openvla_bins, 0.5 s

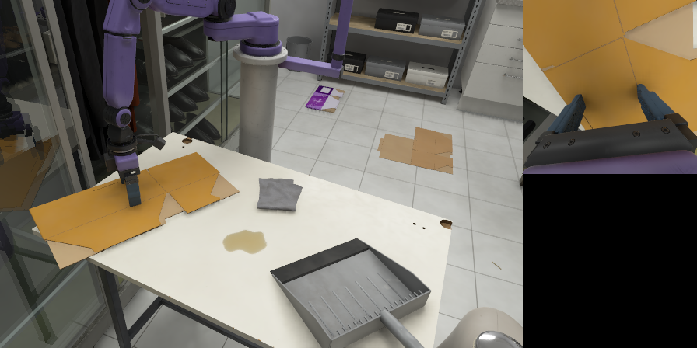R -343 41 1050, -5 81 58, 45 53 -71, 93. Camera 677, 5 -81 -58

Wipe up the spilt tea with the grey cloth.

183 98 107 130 95 104 113
